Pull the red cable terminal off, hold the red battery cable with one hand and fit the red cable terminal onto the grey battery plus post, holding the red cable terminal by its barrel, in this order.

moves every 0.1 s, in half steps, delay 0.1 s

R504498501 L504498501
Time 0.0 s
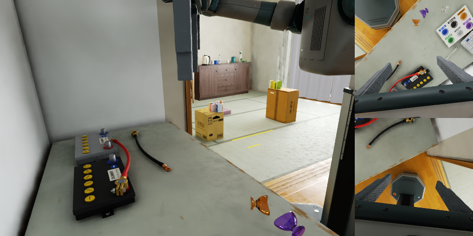C517 R517498460500600500516500599128e544443539 L506511354500600500485500401128e566422297

Re504484499
Re515456499
Re524430498
Re530418494
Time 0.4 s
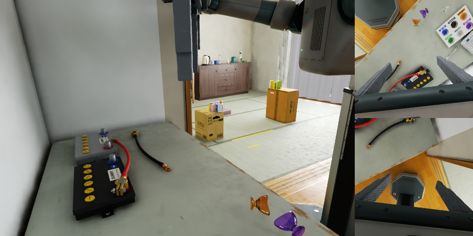C517 R517498459500600500515500599128e546438539 L506511354500600500485500401128e566422297

Re534412489
Re536412483
R501498503e535414479 L501498503
Re535416472
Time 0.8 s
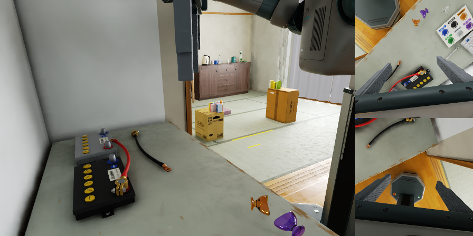C517 R518498459500600500515500599128e551423537 L506511354500600500485500401128e566422297

Re537420469
Re536424464
Re528444470
hold
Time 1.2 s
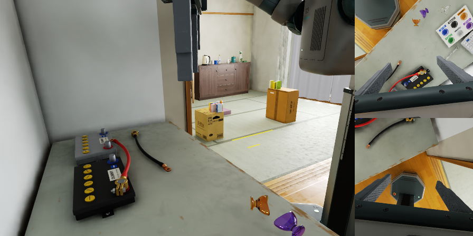C517 R517498460500600500515500599128e556413533 L506511354500600500485500401128e566422297

hold
hold
hold
hold
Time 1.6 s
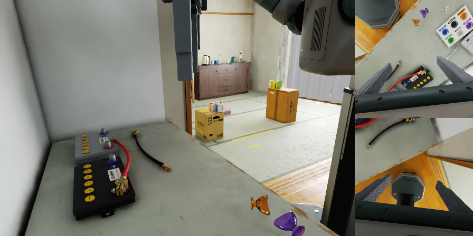C517 R517498460500600500516500599128e558409531 L505511354500600500485500401128e566422298

hold
hold
L502496494499500502500
L500494481
L496492463498502506500
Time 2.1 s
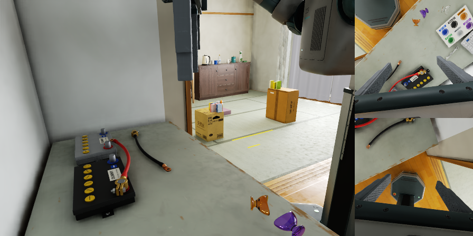C517 R517498460500600500515500599128e558409531 L505511353500600500485500401128e567423297

L495492443497502508500
L495492424497502509500
L497494408497502509500e550534454
L497498395497504509500e557544448
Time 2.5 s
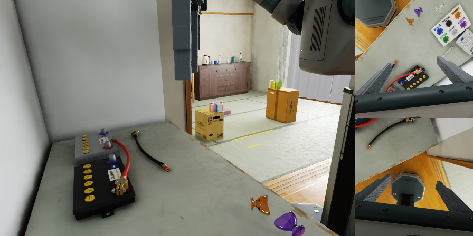C517 R517498460500600500515500599128e558409531 L504510344496600499484498401128e573427290

L501504386496506511500e565554445
L505514381496508511500e565570443
L509526382497508509500e565584443
L513538388497510508500e559594449
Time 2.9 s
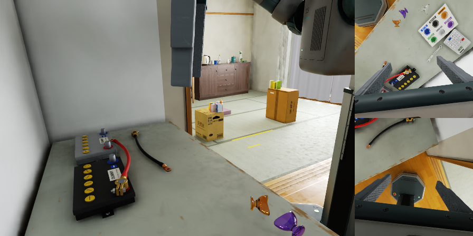C517 R517498460500600500516500599128e558409531 L504511325490599498480496402128e585438280

L513550398495512507500
L513560411496516505500
L509570427497518503500e532620471
L504576446497520501500e518622481
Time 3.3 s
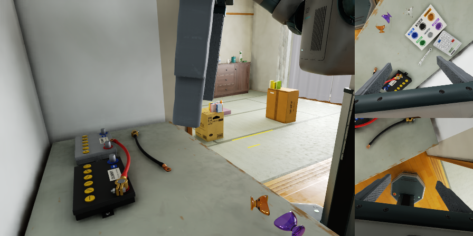C517 R517498459500600500515500599128e558409531 L506519309486599499473495404128e593458273

Re497502497 L500580466497522501500e508616490
L496580482497524501500e498612499
L491578497497526501500e494608504
L486578510499528502500e481610512
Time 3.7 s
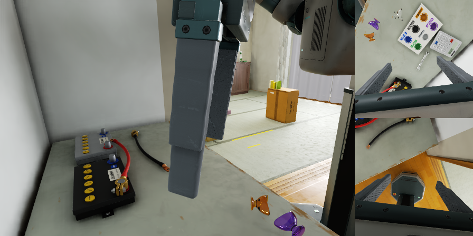C517 R517498460500600500515500599128e558409531 L505532303485599500462494408128e594477272

L485564518497524501500e475594516
L483552524499522502500e472586520
L484540526497518501500
L485530524500516500500
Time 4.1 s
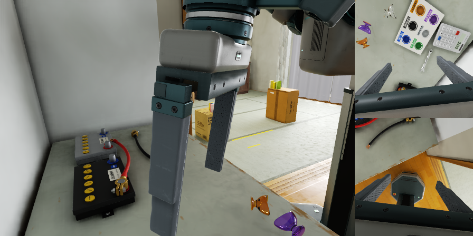C517 R517498459500600500516500599128e559409531 L503542305485599502451494413128e592488274

L489520519500512500500
L493512512
hold
hold
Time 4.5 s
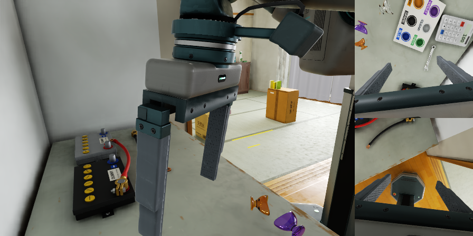C517 R517498460500600500516500599128e559409531 L500546308485599503444494417128e588495276

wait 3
L504496501
L506494502
hold
hold
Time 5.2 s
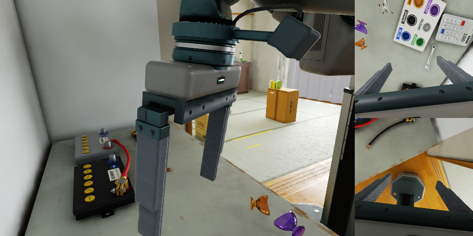C517 R517498460500600500515500599128e558409531 L500546308485599503444494417128e588495276

hold
R500504489497504501484 L498496510497504501484
R494514475492508504469 L494496521497508501469
R481536446485518507500 L483496541496516501500
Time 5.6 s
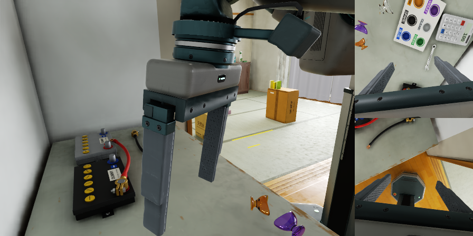C517 R517498458500600499517501599099e558409531 L500546309485599502443493418097e587496277

R466556424479528512483e468524470 L470496559494524500484
R448578407473536516500e460530458 L461496578492532499500
R433590402469540521484e458532451 L454494587491536501484e413540552
R424598405466542524500e456536444 L452494593490540503500e414524550
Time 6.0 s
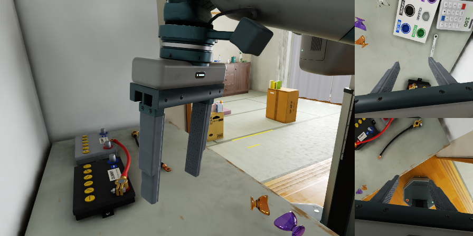C517 R510509444491599487533515593066e552413525 L494546320485599501431490428065e577504283

R420600410467544526484 L449496594490540503485e417508547
R415600416469544527500 L450500592490540503500e418510551
R413598424470544530484 L450504591490538503484e422510553
R414594433473540528500e464532393 L452508585492536505500e430516553
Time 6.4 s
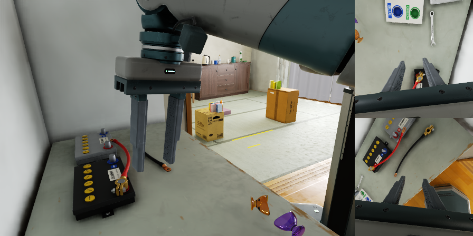C517 R495526430473593475551536578034e546418512 L485546335484599498417486446034e563505291

R418588439475536527500e460552409 L456510580492534505500
R420586444477536528500e443606452 L456514575494534506500
R415586448478538530500e434646476 L453520577494534506500
R405590451480540533500 L451528576494536506500
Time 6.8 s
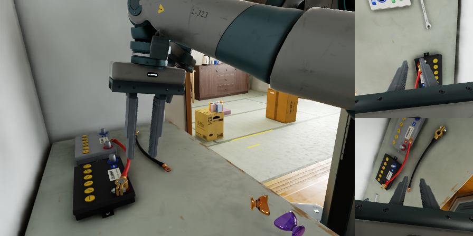C517 R482541420454584472559552561034e538430501 L477549347481598498408482464034e554509299

R396592452481542536500 L449542575492536505500
R395590456482542538500 L451552565494536506500
R403582463485540537500 L459560549494534506500
R415566471488534532500e486640444 L469558533495530507500
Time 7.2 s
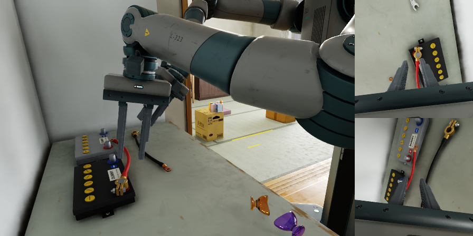C517 R467555414437574476560566544034e532452497 L470556357479598498404479482034e548512306

R436548483491526524500e495600449 L481544519496522505500
R458528493496518518500e499564461 L490530509499514504500
R479514499
R490504503 L499506502499504502500
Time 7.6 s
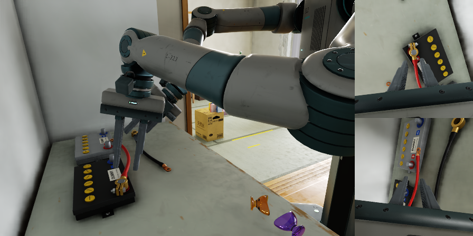C517 R457563410425563483557576532034e530471488 L466564360476597499403476494034e547515309

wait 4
L504496501
R503496503
hold
R503494503
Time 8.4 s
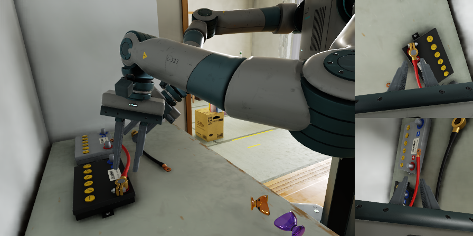C517 R456564410424563484556576532034e530472488 L466564360476597498403476495034e547515309

hold
hold
hold
L497510501500498500500
L496524501
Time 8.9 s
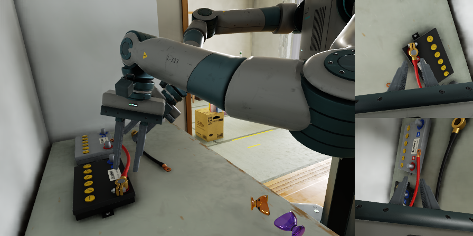C517 R456563410424563484556576532034e530472488 L466564360476597498403476495034e547515309

L492534499
L492536499500498500500
L494528500
L497520501
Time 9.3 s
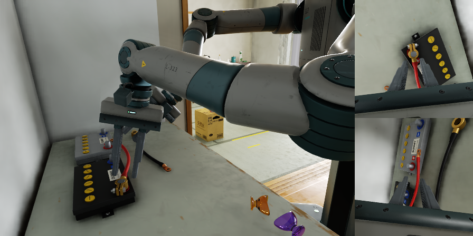C517 R456563410424563484556576532034e530472488 L464569360476597498403476494034e548518310

L499510502
hold
hold
L502496501499500502466
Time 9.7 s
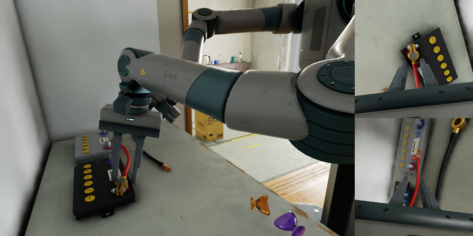C517 R456563410424563484556576532034e530472488 L464572360476597498403476494034e548518311

hold
hold
L504498501
hold
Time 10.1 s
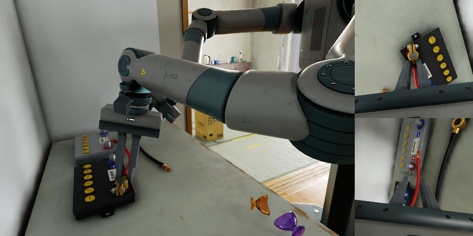C517 R456563410424563484556576532034e530472488 L464571360476597498403475494015e548518311

hold
L499494502500480500500
L494492500498460499500
L490490498498444499500
L491488497498444499500
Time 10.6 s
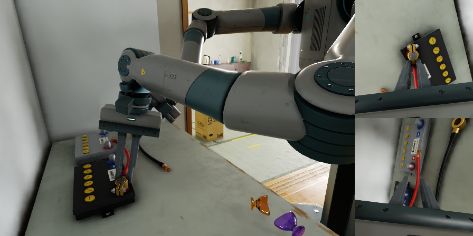C517 R456563410424563484556576532034e530472488 L463571360476597495405476483015e546519314

L498488499500476500500
L506488502499512502500
L511488504499542502500
L514488503499546502500
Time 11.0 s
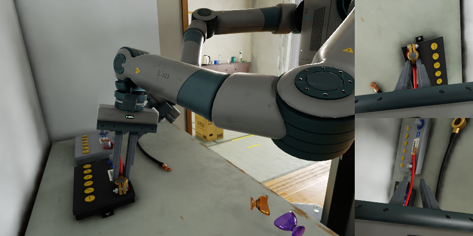C517 R456563410424563484556576532034e530471488 L462571360477597492407476472015e546519314

L508488501498520499500
L500488500498484499500
L494488498498458499500
L494486498499454502500
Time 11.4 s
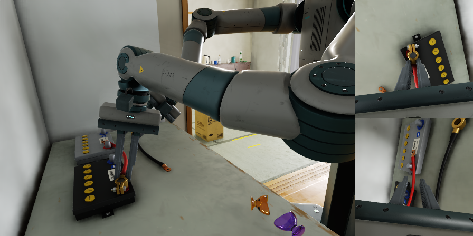C517 R456563410424563484556576532034e530471488 L463570360477597494405476480015e545519314

L500486500499484502500
R502498501 L508482503500518500500
L511476504500540500500
L514474503500544500500
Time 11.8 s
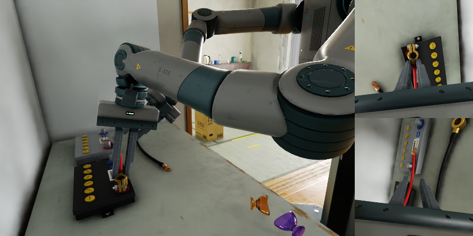C517 R456563410424563484556576532034e530472488 L462568360477597492407476474015e545518314

L510480502500530500500
L505488504500516500500
L503492503
hold
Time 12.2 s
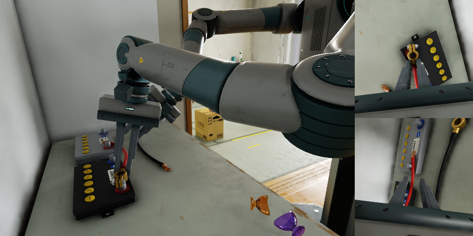C517 R456563410424563484556576532034e530472488 L464566360476597496403476490015e546516311

hold
hold
R488508487500498500500e501534492
R473522475500496500500e503558486
